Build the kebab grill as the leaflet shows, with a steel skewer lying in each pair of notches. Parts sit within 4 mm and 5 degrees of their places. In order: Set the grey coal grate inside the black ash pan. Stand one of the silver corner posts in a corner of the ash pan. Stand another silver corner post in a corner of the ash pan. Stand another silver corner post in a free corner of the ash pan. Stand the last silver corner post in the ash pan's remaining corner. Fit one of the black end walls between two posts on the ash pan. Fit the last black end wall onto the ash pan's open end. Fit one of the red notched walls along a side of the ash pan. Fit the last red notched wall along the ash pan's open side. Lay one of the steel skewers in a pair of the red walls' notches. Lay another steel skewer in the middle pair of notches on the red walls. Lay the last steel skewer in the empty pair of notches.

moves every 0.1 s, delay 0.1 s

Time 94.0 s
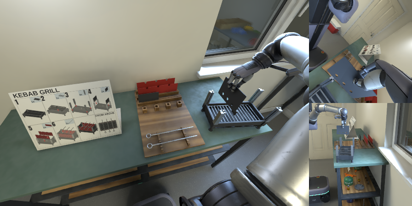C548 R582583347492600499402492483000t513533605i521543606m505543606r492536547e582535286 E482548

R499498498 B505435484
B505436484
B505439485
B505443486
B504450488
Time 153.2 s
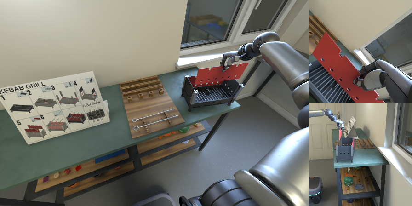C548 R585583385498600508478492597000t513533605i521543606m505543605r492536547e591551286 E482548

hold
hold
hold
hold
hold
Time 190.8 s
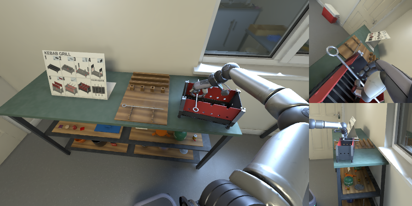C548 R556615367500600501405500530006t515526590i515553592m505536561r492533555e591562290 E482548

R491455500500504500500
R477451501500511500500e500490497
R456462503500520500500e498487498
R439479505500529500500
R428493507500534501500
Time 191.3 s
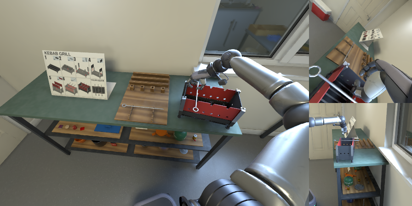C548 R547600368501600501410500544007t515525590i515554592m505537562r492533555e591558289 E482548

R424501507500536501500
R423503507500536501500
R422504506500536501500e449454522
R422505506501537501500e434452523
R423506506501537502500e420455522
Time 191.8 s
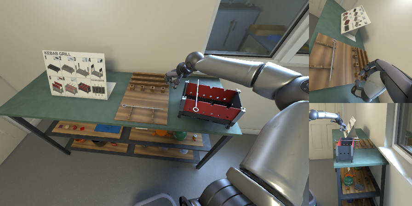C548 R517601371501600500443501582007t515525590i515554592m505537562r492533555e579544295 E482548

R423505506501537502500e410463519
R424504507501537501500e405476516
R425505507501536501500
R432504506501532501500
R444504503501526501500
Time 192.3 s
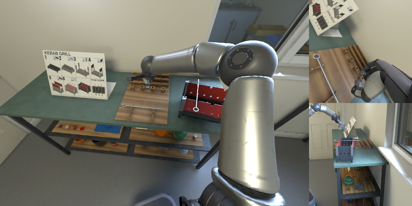C548 R487603374501600500491501600007t515525590i515554592m505537562r492533555e544530302 E482548

R462502501501518501500
R479500499
hold
hold
hold
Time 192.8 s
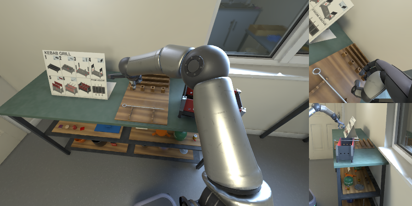C548 R474604374500600500511500599007t515525590i515554592m505537562r492533555e525532303 E482548

hold
R499511499
R500524499
R500545500e491519510
R500560500500501500500e487527513
R500570500e483533515
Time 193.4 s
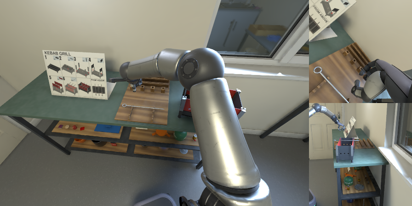C548 R474610375500600500511500599007t515525590i515554592m505537562r492533555e523535305 E482548

R499570499e481535513
R499559499500500500500
R499545498
R500526498500500500500
hold
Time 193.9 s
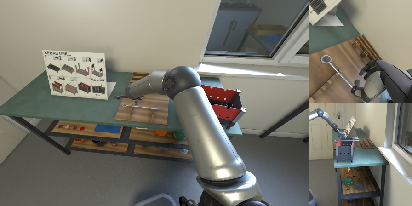C548 R474637375500600500511500599007t515525590i515554592m505537562r492533555e517548309 E482548

hold
R500500499
hold
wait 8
R500506498
R500513498
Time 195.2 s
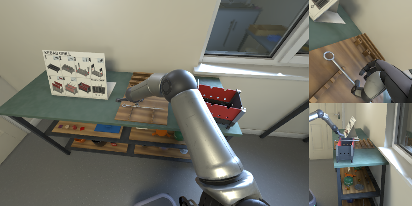C548 R474640375500600500511500599007t515525590i515554592m505537562r492533555e516550310 E482548

R500519498
R500519498
R500513499
R500507499
R500502499
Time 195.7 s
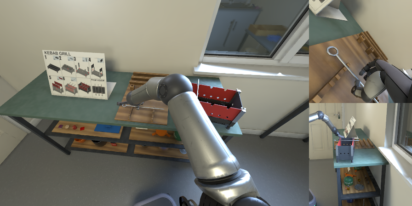C548 R475646374500600500511500599007t515525590i515554592m505537562r492533555e514554310 E482548

Rt500504500i500496500
Rt500505500i500495500
Ri500495500
Ri501495500
Rt500502500i501495500
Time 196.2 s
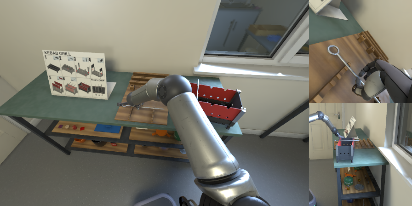C548 R475647374500600500511500599001t515529590i515550592m505537562r492533555e514554310 E482548

Ri501495500
Rt500503500i500495499
Rt500500499i500498499
Rt501503498i501497498m500500498r500501499
Ri501497497m500500497r500500497
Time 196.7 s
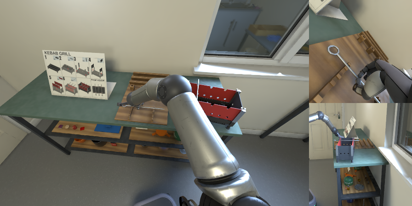C548 R475647374500600500511500599000t514531591i516545592m505537562r492533555e514554311 E482548

Rt501505498i501496498
Ri500495497m500500497r500500498
Rt500506497r500500498
Rm500500497r500500498
Rr500500498
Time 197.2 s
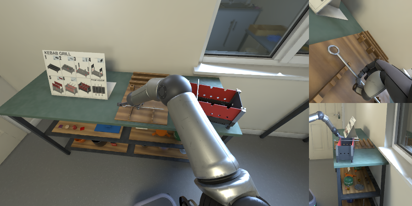C548 R475647374500600500511500599000t515531590i516545592m506537558r492534552e514554310 E482548

hold
Ri501494497m500500498r500500498
R499495499
R499489499
R499476500m500500498r500501498
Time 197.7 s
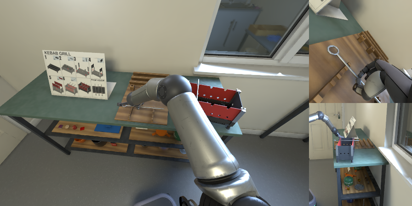C548 R475647374500600500511500599000t515531590i516544592m506537555r492534549e514554310 E482548

R500460499e512476496
R504445497500496500500e522465493
R512436494500489500500e535456490
R523436491500480500500m500501499r500501499e549454487
R533443487500473500500e561459486
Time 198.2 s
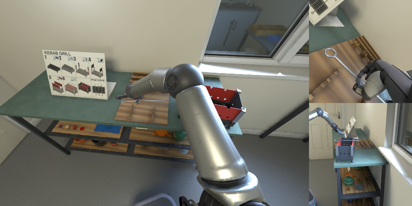C548 R476631374500600500507500600000t514531590i516544592m506537553r492535547e520543308 E482548

R539453485500468500500e571470485
R541462483500466500500e577483485
R541468483500465500500e581497485
R541470483500465500500e582511485
R541471484500465500500e580524484
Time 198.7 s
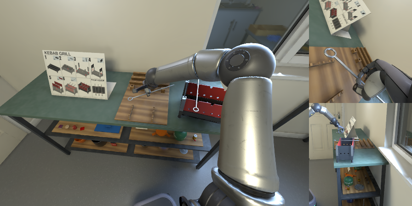C548 R491612369500600500465500594000t514531590i516544592m506538552r492536547e548532303 E482548

R542471484500464500500
R542472484500464499500
R542472484500464499500
R542472483500464499500
R543472483500464500500
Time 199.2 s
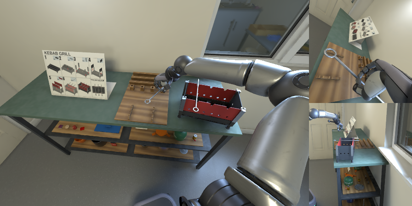C548 R508600363501600500425500566000t514531590i516544592m506538552r492536547e577543296 E482548

R542472484500464500500
R541472484500465500500
R536475486500468500500
R529480489499475500500
R520487492499483499500
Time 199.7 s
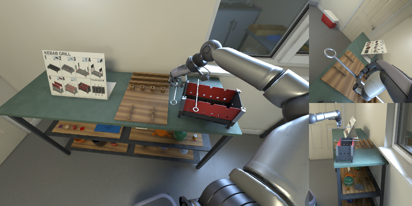C548 R525589357500600501403500523000t514531590i516544592m506538552r492536547e587551291 E482548

R510493495499490499500
hold
R500498499
hold
hold
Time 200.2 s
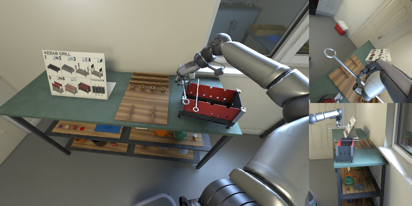C548 R531586355500600500400500507000t514531590i516544592m506538552r492536547e587551291 E482548

hold
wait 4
B501497495
B504488481
R500500500 B507475463
B509466450
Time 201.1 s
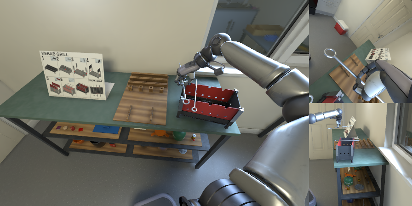C548 R531586355501600500400501507000t514531590i516544592m506538552r492536547e588551292 E482548

B509463447
B508468453
B506478467
B502491485
R493497496501500499500
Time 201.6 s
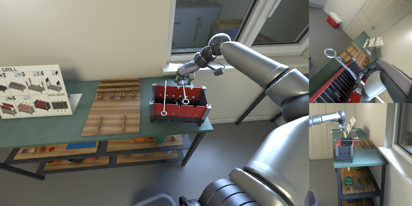C548 R530587355500600499400500507000t514531590i516544592m506538552r492536547e585551290 E482548

hold
R500499499
hold
hold
hold
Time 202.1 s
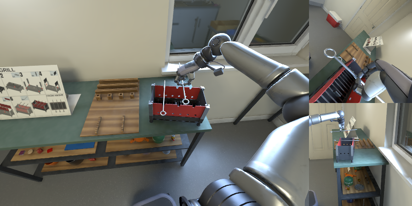C548 R531586355501600500400501507000t514531590i516544592m506538552r492536547e587551291 E482548

hold
R497510504500502500500
R497523510500504501500
R496540513500505501500
R496550512501504501500
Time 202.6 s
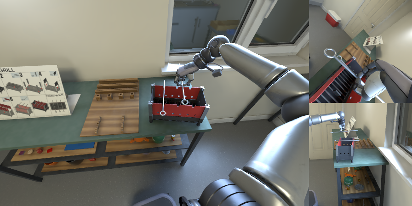C548 R530589357500600500400500509000t514531590i516544592m506538552r492536547e586552292 E482548

R497550507501503500500
R498542503
R499527500
hold
R499504499
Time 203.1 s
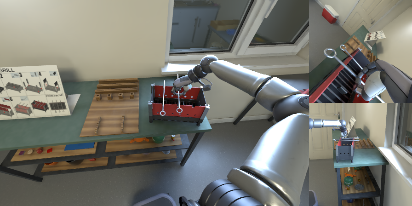C548 R529607360500600500401500513000t514531590i516544592m506538552r492536547e586556294 E482548

hold
hold
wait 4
R499503499
R500507499
R500513499499500501500
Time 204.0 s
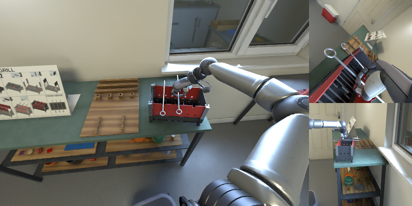C548 R529609360500600501401500513000t514531590i516544592m506538552r492536547e586556294 E482548

R500516499
R499515499
R499513499
hold
R499503499
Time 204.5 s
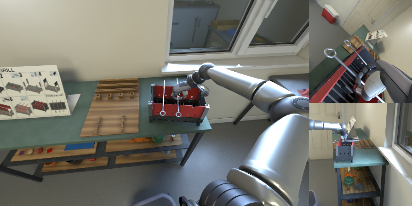C548 R529615360499600500401499513000t514531590i516544592m506538552r492536547e586558295 E482548

hold
hold
hold
hold
hold
Rt501503499i501497498
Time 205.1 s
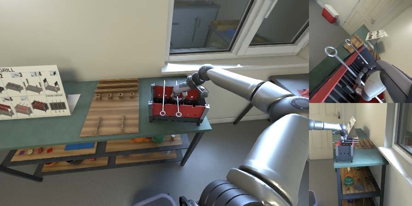C548 R529616360499600500401499513000t514531590i516544592m506538552r492536547e586558295 E482548

Rt501500500i500499500
Rt500498500i500502500
Rt500497500i500503500
Rt500496500i500505500
Ri499506500m500499502r500499502
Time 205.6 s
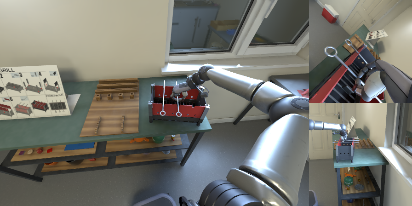C548 R529616360499600500401499513001t514529590i516547592m506538552r492536547e586558295 E482548

Rt500499500m500499505r500499504
Rm500498506r500500505
Rm500499506r500499505
Rm500500505r500499505
R499495499t500498500i500502499
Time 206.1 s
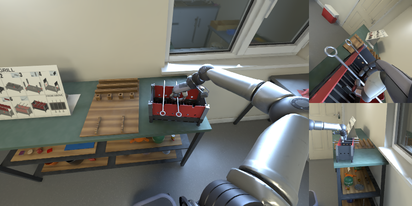C548 R529616360499600500401499513004t514527590i515552592m506536559r492534552e586558295 E482548

R499487499
R499471499
R499452499
R492442500500505498500
R479442504500513496500e489476502
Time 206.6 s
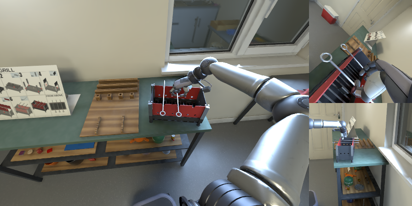C548 R529606360499600500401499513007t514525590i515554591m506536562r492534555e586556294 E482548

R464457508499521493500t499492501i499508500e480471507
R452476512498528491500t499484502i498517501e469468513
R446495514496532490500t499483507i498523510
R444508515495534491500t500483512i499523514
R444515515495534491500t500482511
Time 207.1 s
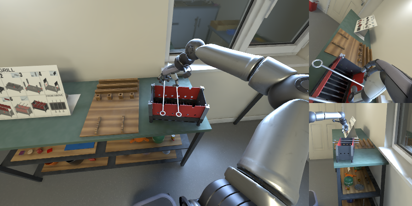C548 R514593364509599495411511545033t513510596i512574599m506536562r492534555e577544297 E482548

R444518515494535492500
R445519516493535492500t499493501
R445519516493535493500t499498500
R445519516492534494500
R446518515492533495500
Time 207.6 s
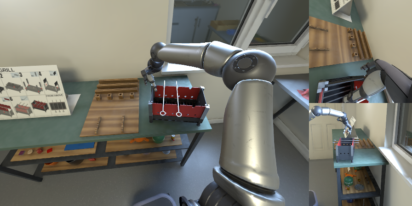C548 R492601370515597479445526579054t513494604i513584605m506536562r492534555e549535305 E482548

R452516513492530496500
R461513510494524498500
R473508506496516499500
R485504502498509500500
hold
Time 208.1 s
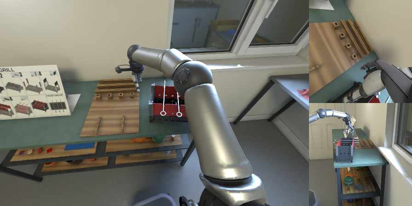C548 R475606374510593465477536590054t512494604i513584605m506536562r492534555e523544309 E482548

hold
hold
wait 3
R501498498
hold
hold
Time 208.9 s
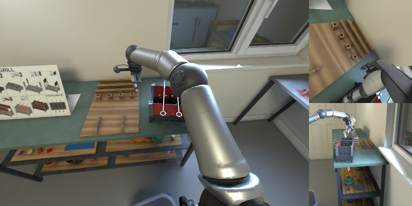C548 R474607374509593464479537591054t512494604i513584605m506536562r492534555e521545310 E482548

hold
hold
B501502500
B505507498
B511514496
B517521495
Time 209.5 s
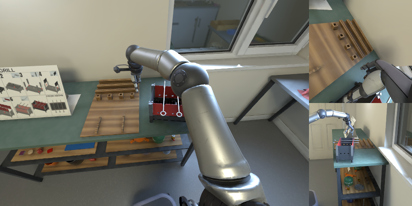C548 R474606374508593464479537591054t512494604i513584605m506536562r492534555e520545310 E482548

R496501501500500499500 B522528494
B527534492
B531539490
B535544489
B538548489
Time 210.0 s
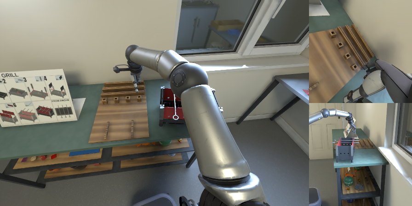C548 R474606374509593464479537591054t512494604i513584605m506536562r492534555e521545310 E482548

B541551488
B542552487
R499499499 B543553487
B543553487
B542553487
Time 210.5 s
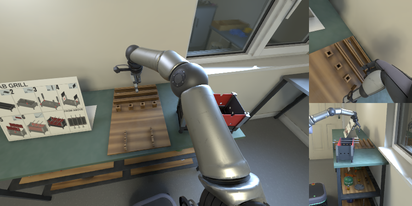C548 R475607374509593464479537591054t512494604i513584605m506536562r492534555e521545310 E482548

B540551488
B538548489
B535543490
B531538490
B526533492
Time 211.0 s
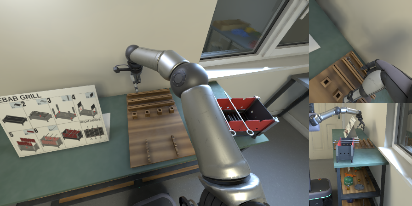C548 R475606374509593464479537591054t512494604i513584605m506536562r492534555e522545309 E482548

B522528493
B517521495
B511514497
B505506499
hold
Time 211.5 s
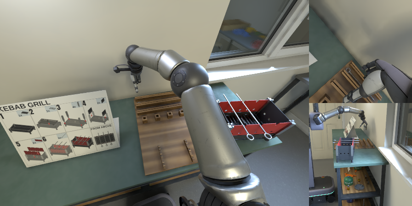C548 R475607374509593464479537591054t512494604i513584605m506536562r492534555e522545309 E482548

hold
hold
hold
hold
hold
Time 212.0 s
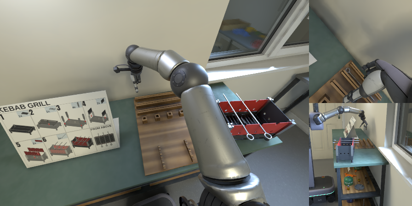C548 R475606374509593464479537591054t512494604i513584605m506536562r492534555e521545310 E482548

hold
R500507498
R499518497
R498535496
R498548495
